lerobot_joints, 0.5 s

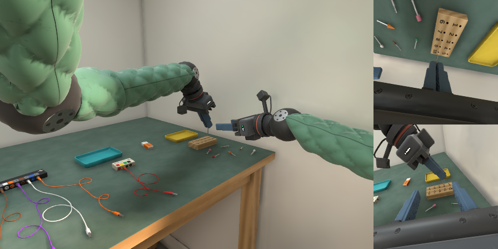R joints 21 -2 -36 75 55 -21 135, 842 245 104, 63 75 -20, 77 -64 0, 65. L joints 34 32 -33 76 55 -65 -24, 924 315 81, 37 -33 -87, 65 76 -2, 3. Torso joints 900. Camera 46 244 327, 95 16 -27, 17 -99 -1
{"right_j1.pos": 21.0, "right_j2.pos": -2.2, "right_j3.pos": -36.1, "right_j4.pos": 75.3, "right_j5.pos": 54.6, "right_j6.pos": -20.8, "right_j7.pos": 134.8, "right_grip.pos": 59, "left_j1.pos": 33.9, "left_j2.pos": 32.5, "left_j3.pos": -33.4, "left_j4.pos": 75.6, "left_j5.pos": 55.0, "left_j6.pos": -64.8, "left_j7.pos": -24.1, "left_grip.pos": 2, "t1.pos": 900.3}

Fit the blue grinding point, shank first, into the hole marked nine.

{"right_j1.pos": 22.2, "right_j2.pos": -1.0, "right_j3.pos": -38.3, "right_j4.pos": 74.2, "right_j5.pos": 59.7, "right_j6.pos": -17.8, "right_j7.pos": 131.9, "right_grip.pos": 59, "left_j1.pos": 33.3, "left_j2.pos": 31.8, "left_j3.pos": -33.6, "left_j4.pos": 73.9, "left_j5.pos": 54.2, "left_j6.pos": -62.5, "left_j7.pos": -25.2, "left_grip.pos": 0, "t1.pos": 900.0}
